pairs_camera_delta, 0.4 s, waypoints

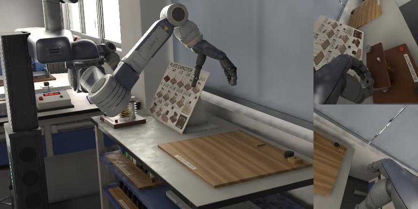R 170 -68 1457, 5 97 24, 99 -8 13, 96, tips 15 -12 123, 21 106 124, 4 106 125, -13 107 122, -28 104 102. L -170 -62 2428, 5 97 23, -72 -12 68, 20, tips 16 -28 124, 24 -64 126, 6 -63 125, -10 -43 56, -22 -42 51. Base. Camera 651, -5 -97 -24

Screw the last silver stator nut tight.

R: position x=+0 y=+0 z=+0 rotation rx=+0.0 ry=+0.0 rz=+0.0 thumb thumb_x=+0 thumb_y=+0 thumb_z=+0 | L: position x=+0 y=+0 z=-1 rotation rx=+0.6 ry=+14.3 rz=+4.0 grip=-15 thumb thumb_x=+0 thumb_y=-16 thumb_z=-5 index index_x=-1 index_y=+9 index_z=-3 middle middle_x=+0 middle_y=+6 middle_z=-3 ring ring_x=+0 ring_y=+1 ring_z=+0 little little_x=+1 little_y=+0 little_z=+0
